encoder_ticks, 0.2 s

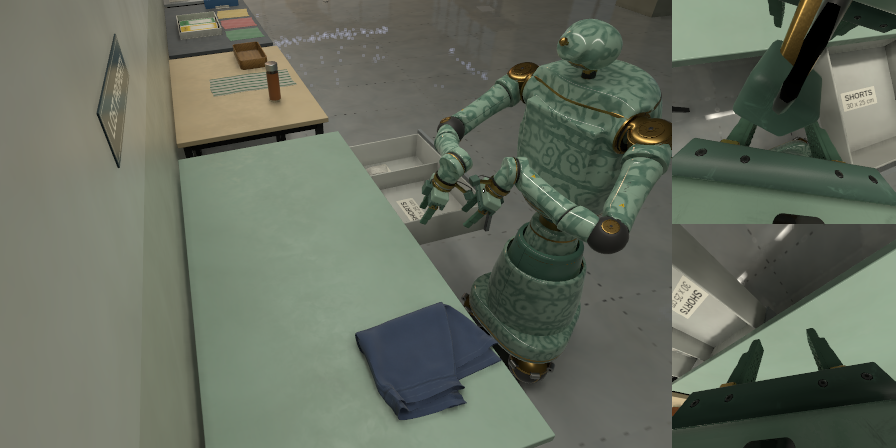R joints 75 2 -67 73 91 -137 -42, 575 -37 917, 25 -25 -94, 51 86 -9, 61. L joints 71 31 -76 121 76 -95 84, 462 33 915, 39 -32 -87, -51 -86 9, 61. Torso joints 300. Base. Camera 1253 906 1791, -29 -72 -63, -92 40 -3
2906,2075,1286,2875,3087,494,1573,61,2851,2402,1183,3421,2912,970,3000,61,300,0,0,2048

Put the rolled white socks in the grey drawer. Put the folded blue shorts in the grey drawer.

2905,2079,1287,2881,3088,494,1574,61,2853,2398,1181,3420,2913,966,3004,61,300,3,33,2080
